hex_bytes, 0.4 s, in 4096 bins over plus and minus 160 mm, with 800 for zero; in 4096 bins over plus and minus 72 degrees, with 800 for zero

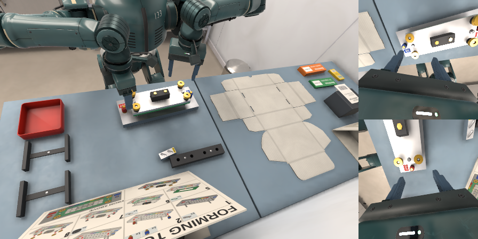R -102 447 365, 1 100 2, 46 1 -89, 73. L 79 436 478, 0 100 0, -100 0 8, 73. Base. Camera 1440, 13 83 54, 99 -16 0

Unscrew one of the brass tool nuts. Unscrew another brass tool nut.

96D8778B77FD8097919926EA7BE9518018009CC992800800800
